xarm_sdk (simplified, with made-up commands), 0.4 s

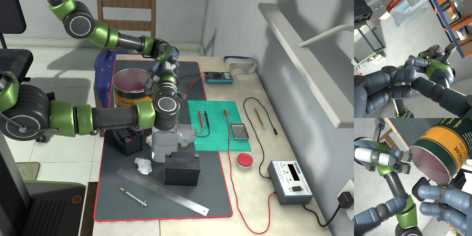R 517 139 264, -34 84 -43, -43 -54 -72, 14, tips 0 -16 129, 12 15 131, -12 15 131. L 544 187 238, -13 -99 -9, 78 -16 60, 0, tips 0 9 130, 12 -5 129, -12 -8 131. Base. Camera 555 -709 862, 5 74 -67, 100 0 7
right.set_servo_cartesian([517.0, 139.4, 263.7, -120.8, 33.2, 3.9])
right.set_gripper_position(93)
right.move_thumb(0.0, -16.2, 129.4)
right.move_index(11.5, 14.5, 131.0)
right.move_middle(-11.5, 14.9, 130.7)
left.set_servo_cartesian([544.2, 186.6, 237.8, 98.4, 52.6, -1.1])
left.set_gripper_position(0)
left.move_thumb(0.0, 9.0, 129.5)
left.move_index(11.5, -5.2, 129.2)
left.move_middle(-11.5, -7.5, 130.6)
base.move(0.0, 0.0, 0.0)

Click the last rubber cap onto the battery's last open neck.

right.set_servo_cartesian([534.3, 152.6, 255.4, -103.2, 36.8, 1.1])
right.set_gripper_position(92)
right.move_thumb(0.0, -16.3, 129.9)
right.move_index(11.5, 14.6, 130.9)
right.move_middle(-11.5, 14.9, 130.5)
left.set_servo_cartesian([544.2, 186.5, 237.8, 98.5, 52.6, -1.1])
left.move_thumb(0.0, 6.5, 127.9)
left.move_index(11.5, -5.0, 129.0)
left.move_middle(-11.5, -2.9, 128.0)
base.move(0.1, 0.0, 0.0)
